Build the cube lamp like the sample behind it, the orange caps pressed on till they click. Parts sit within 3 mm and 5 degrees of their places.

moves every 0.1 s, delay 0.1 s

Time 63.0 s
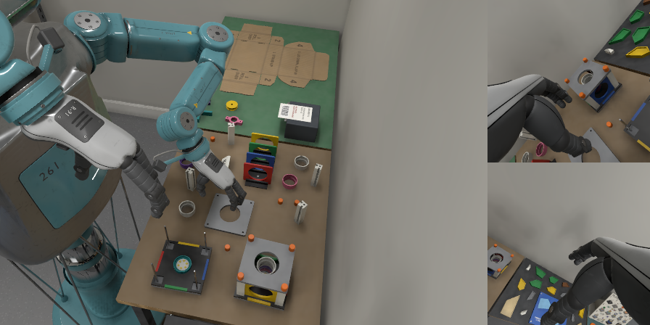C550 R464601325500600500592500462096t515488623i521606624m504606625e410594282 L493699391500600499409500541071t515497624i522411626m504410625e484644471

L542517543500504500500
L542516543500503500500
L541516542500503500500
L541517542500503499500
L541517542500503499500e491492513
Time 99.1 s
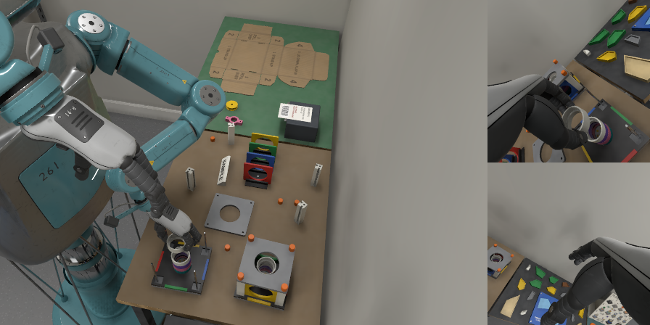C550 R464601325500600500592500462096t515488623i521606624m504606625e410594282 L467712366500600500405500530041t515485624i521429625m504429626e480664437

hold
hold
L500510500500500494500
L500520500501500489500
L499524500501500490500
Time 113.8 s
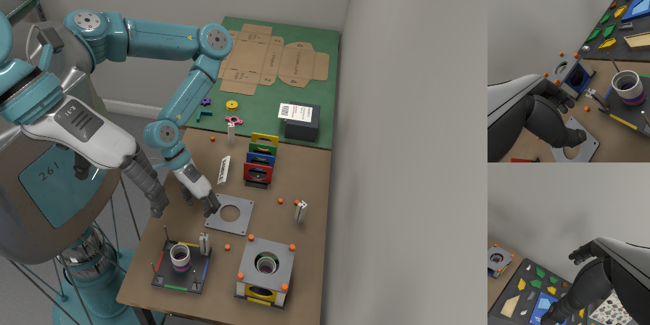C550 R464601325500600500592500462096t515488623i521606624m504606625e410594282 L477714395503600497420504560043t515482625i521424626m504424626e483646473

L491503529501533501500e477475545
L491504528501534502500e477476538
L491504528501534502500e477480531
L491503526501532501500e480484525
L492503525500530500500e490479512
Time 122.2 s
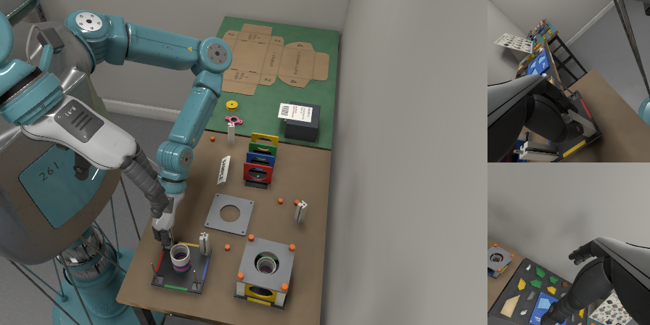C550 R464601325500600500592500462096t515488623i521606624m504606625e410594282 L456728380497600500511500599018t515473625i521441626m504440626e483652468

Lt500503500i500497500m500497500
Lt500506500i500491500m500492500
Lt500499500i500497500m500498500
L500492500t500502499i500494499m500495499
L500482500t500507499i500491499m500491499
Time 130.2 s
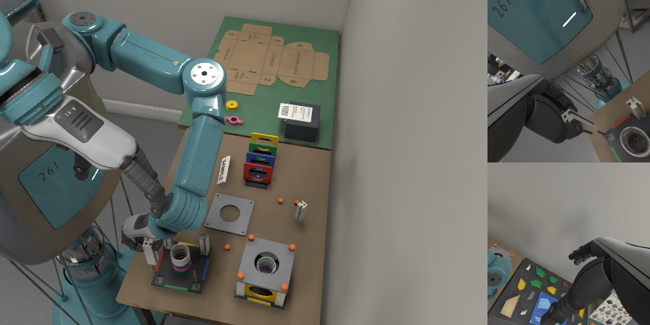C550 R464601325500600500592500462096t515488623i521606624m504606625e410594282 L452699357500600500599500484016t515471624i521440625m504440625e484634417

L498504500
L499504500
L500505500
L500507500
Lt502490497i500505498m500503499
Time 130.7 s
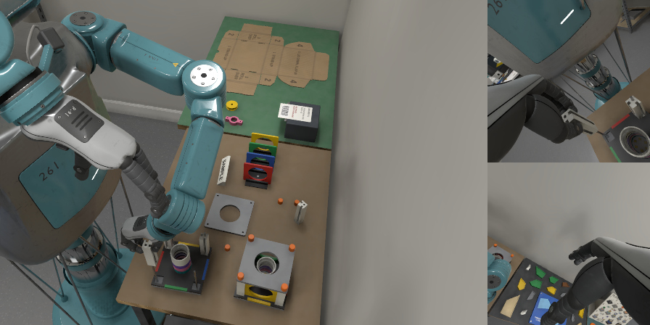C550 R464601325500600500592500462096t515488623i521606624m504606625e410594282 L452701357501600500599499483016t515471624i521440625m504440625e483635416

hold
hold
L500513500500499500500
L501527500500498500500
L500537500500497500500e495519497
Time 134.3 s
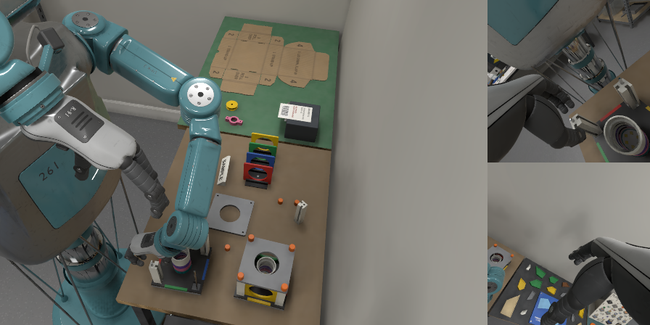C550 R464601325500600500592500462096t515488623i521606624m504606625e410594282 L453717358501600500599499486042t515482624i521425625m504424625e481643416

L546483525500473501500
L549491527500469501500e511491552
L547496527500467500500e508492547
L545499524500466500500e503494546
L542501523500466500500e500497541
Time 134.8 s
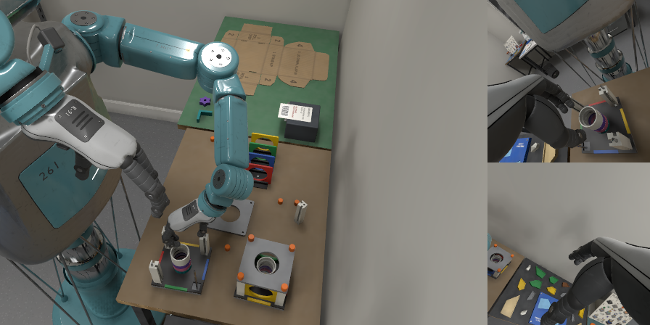C550 R464601325500600500592500462096t515488623i521606624m504606625e410594282 L476707369501600500594499535043t515482624i521424625m504424625e489636440

L540501522500466500500e498497538
L539503521500466500500e497497533
L539503521500466500500e495496532
L538503521500466500500e495495527
L538504521500466500500
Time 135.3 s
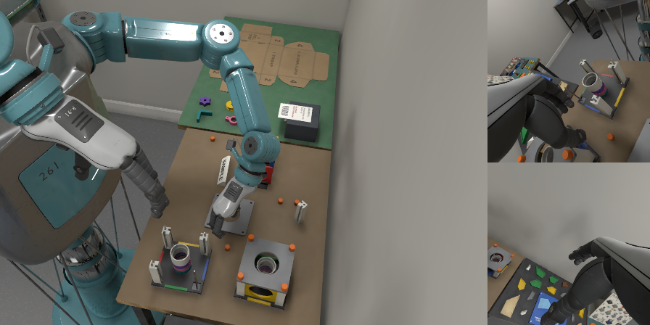C550 R464601325500600500592500462096t515488623i521606624m504606625e410594282 L498708380500600501554500584043t515482624i521424625m504424625e489635460

L539504521500466499500
L539505521500466499500
L540505522500466499500e498490510
L542506523500466500500e499489505
L545508524500466500500e501492499
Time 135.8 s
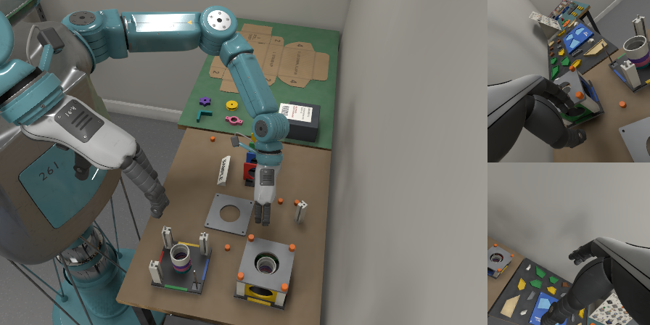C550 R464601325500600500592500462096t515488623i521606624m504606625e410594282 L520711391500600500493500600043t515482624i521424625m504424625e487631469

L548510526500466499500e503494493
L546513525500470499500e504499489
L541516522500476499500e504508487
L530518516500484500500e503511486
L517516509500491500500e503511488
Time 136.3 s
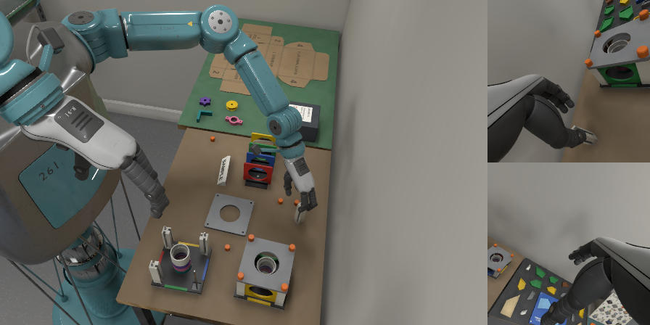C550 R464601325500600500592500462096t515488623i521606624m504606625e410594282 L544717403500600500440500580043t515482624i521424625m504424625e488631466

L507511504501496499500e501506493
hold
L500501499500500500500
hold
L500500500
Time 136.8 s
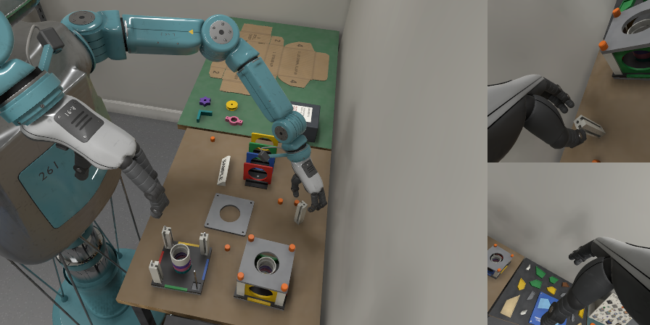C550 R464601325500600500592500462096t515488623i521606624m504606625e410593282 L549721405500600500434500575043t515482624i521424625m504424625e488634463

Lt500499500i500501500m500501500
L500506500t500495500i500505500m500505500
L500514500
L500518500t500496500i500505500m500505500
L500517500t500497500i500505500m500505500
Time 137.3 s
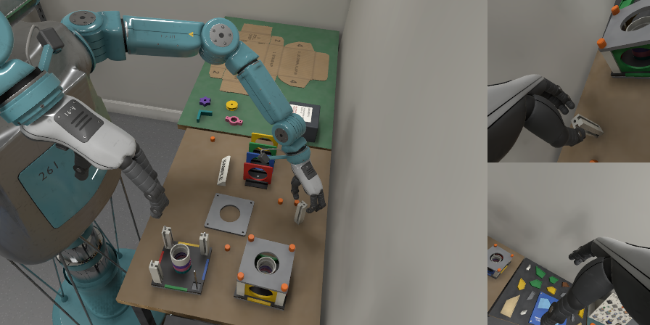C550 R464601325500600500592500462096t515488623i521606624m504606625e410593282 L549724405500600500434500575036t515479624i521428625m504428625e488637462

L499513500t500497500i500504500m500505500
L500508500t500497500i500505500m500505500
L500504500t500496500i500505500m500505500
Li500505500m500505500
Lt500496500i500505500m500505500
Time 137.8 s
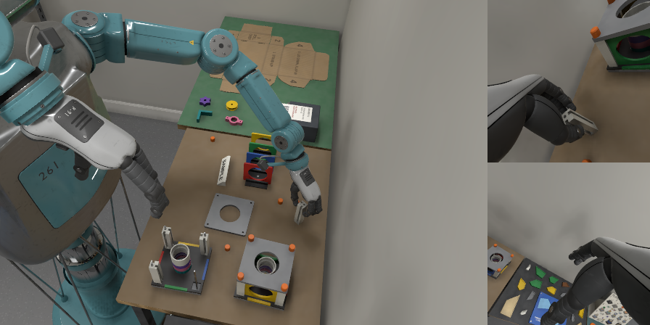C550 R464601325500600500592500462096t515488623i521606624m504606625e410593282 L549730405500600500434500575024t515474624i521435625m504435625e487642461

Lt500496500i500505500m500505500
Lt500496500i500505500m500505500
Lt500498499i500501499m500501499
Lt500494498i500503498
L500494500t501489497i500505498m500502498
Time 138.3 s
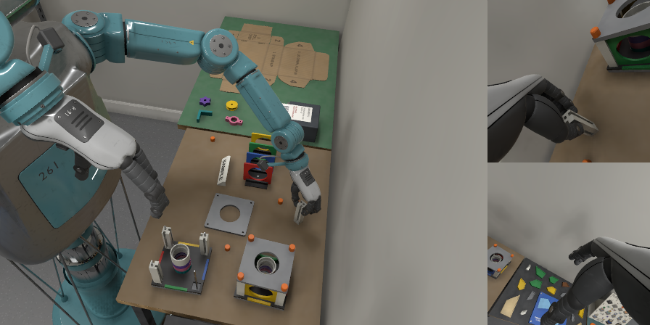C550 R464601325500600500592500462096t515488623i521606624m504606625e410593282 L549730405500600500434500575017t515472625i521440626m504440626e487642461

L500486500500501500500
L496471497500503500500m500504499
L490458492500507500500i499507498e501465513
L481452485500510500500e499467516
L471455478500513500500e497472515
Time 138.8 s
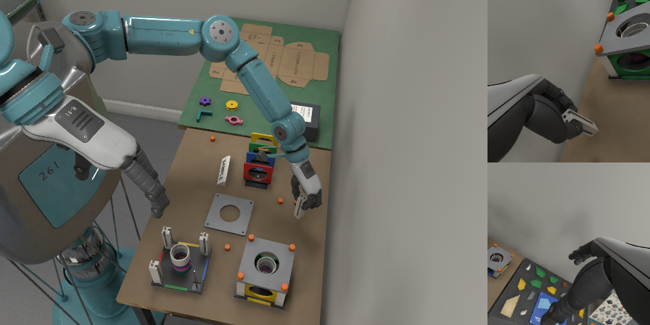C550 R464601325500600500592500462096t515488623i521606624m504606625e410594282 L547719404500600500437501578016t515471624i521440625m504440625e488632465

L464461472500515500500e497474509
L459469468500516501500e499478501
L456477464500517501500e501485495
L454483463500518500500e502488491
L453487463500519500500e503491487
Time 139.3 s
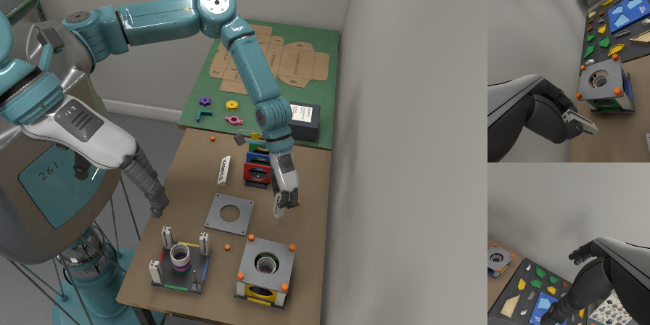C550 R464601325500600500592500462096t515488623i521606624m504606625e410594282 L527700389501600500461500592016t515471624i521440625m504440625e487619468

L453489462500519501500e504494483
L453492462500518501500e505496478
L453495462500517501500e505495473
L453496462500516500500
L452498462500515500500
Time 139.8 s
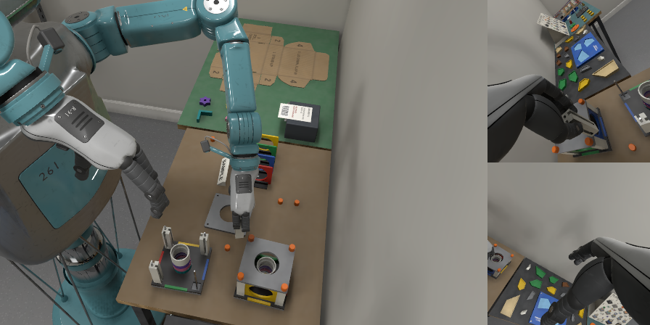C550 R464601325500600500592500462096t515488623i521606624m504606625e410594282 L501694370500600500494500600016t515471624i521440625m504440625e489615458

L454502464500512501500
L459507468499510501500e501500465
L470511477499507500500
L484513487500504500500
L494508495
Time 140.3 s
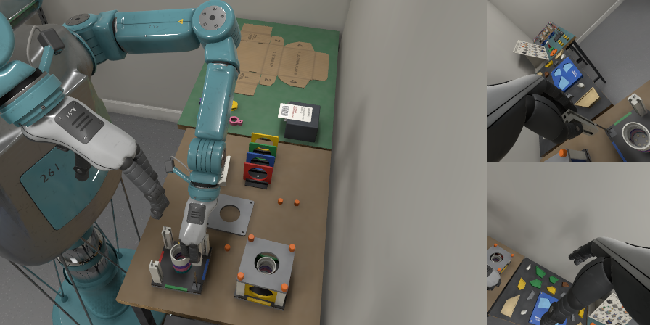C550 R464602325500600500592500462096t515488623i521606624m504606625e411594282 L478697354500600500515500599016t515471624i521440625m504440625e489614440

L498504499
hold
hold
L501502499499502500500
L501504499499503500500
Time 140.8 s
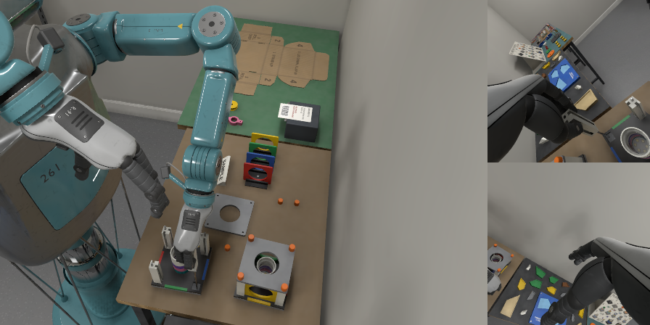C550 R464601325500600500592500462096t515488623i521606624m504606625e411594282 L476699352500600500517500599016t515471624i521440625m504440625e489615438

L500504500
L500504500
L500506500
L500507500
hold
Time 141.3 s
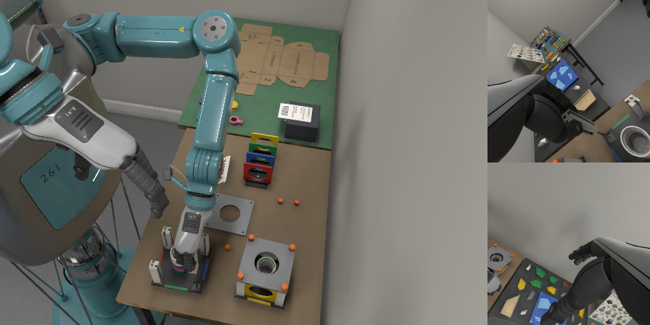C550 R464601325500600500592500462096t515488623i521606624m504606625e411594282 L476701352500600499519501598016t515471624i521440625m504440625e490618438

L500501500
hold
hold
L500513500500499500500
L501527500500498500500
L500537500500497500500e501529495
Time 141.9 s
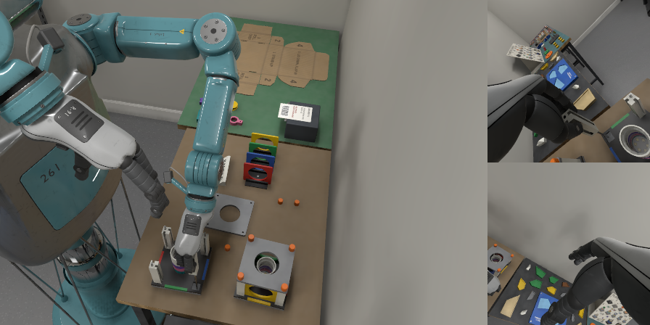C550 R464601325500600500592500462096t515488623i521606624m504606625e411594282 L476704352500600499519501598016t515471624i521440625m504440625e490620437

L500541499499497499500e500535497
L500539500
L500532500
L500519500500500500500
L500507500500501500500
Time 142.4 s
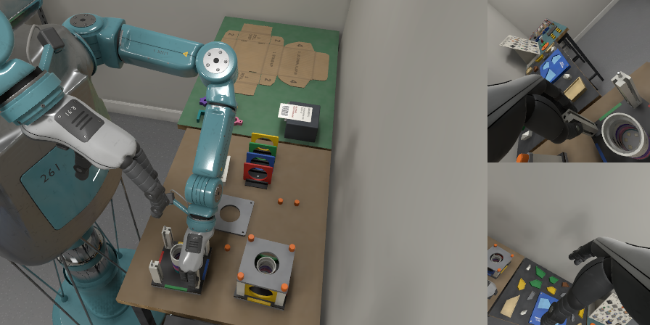C550 R464601325500600500592500462096t515488623i521606624m504606625e411594282 L476724352501600499515501599016t515471624i521440625m504440625e489635434

L500502500500505500500e500500498
L500501500500508500500e500504500
L500501500t499490498i500506498
hold
L500502501501497500500
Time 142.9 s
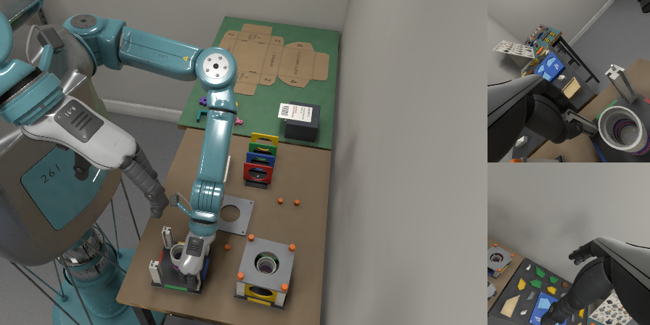C550 R464601325500600500592500462096t515488623i521606624m504606625e411594282 L476726352500600499523501597016t516471624i521440625m504441625e489637434

L500501500500494500500
L500501499e499504502
L500503500500501500500e499507503
hold
hold
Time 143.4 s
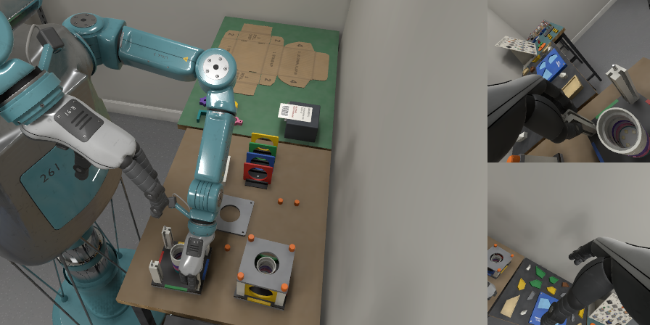C550 R464601325500600500592500462096t515488623i521606624m504606625e411594282 L476727352501600499519501598016t515471624i521440625m504440625e489638434

hold
hold
L500501500t501493498i500504499
Lt500498500i500501500m500501500
Lt500501500i500499500m500499500
L500501500t500501500i500499500m500498500
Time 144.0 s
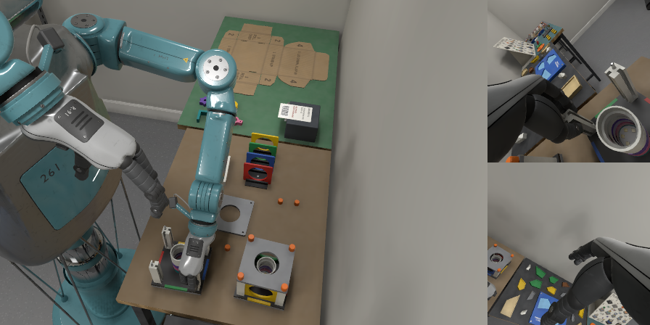C550 R464601325500600500592500462096t515488623i521606624m504606625e411594282 L476727352501600499519501598017t515472625i521440625m504440626e489638434

Lt500502500i500498500m500498500
L500501500t500502500i500497500m500497500
Lt500505500i500493500m500493500
Lt500499500i500498500m500498500
L500493500t501503500i500494500m500494500
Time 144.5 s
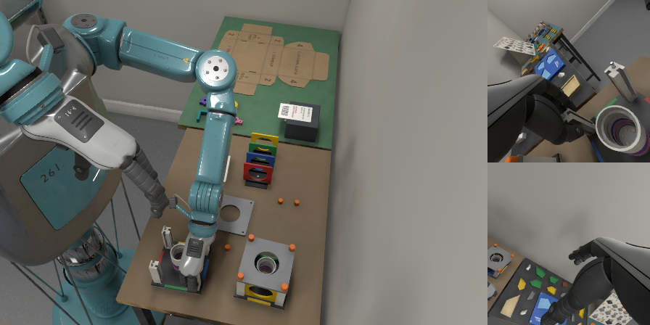C550 R464601325500600500592500462096t515488623i521606624m504606625e411594282 L476728352501600499519501598027t514476625i521434625m504434626e489638434

L500484500i500495500m500495500
L499471500
L496460500e503472508
L482466503
L464482506501499501500
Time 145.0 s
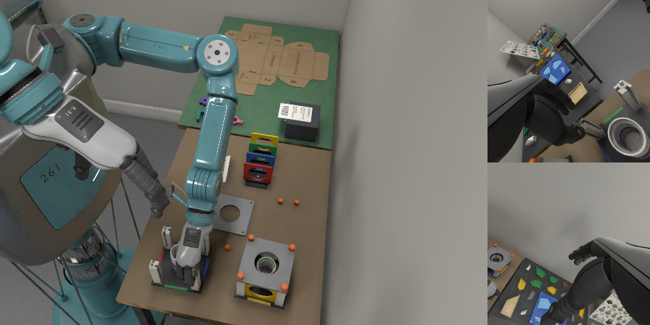C550 R464601325500600500592500462096t515488623i521606624m504606625e411594282 L475714352501600499519501598034t515477625i522429625m504429626e490631436

L453500507501498501500
L451512507
L462515505500498500500
L478514502
L490509501
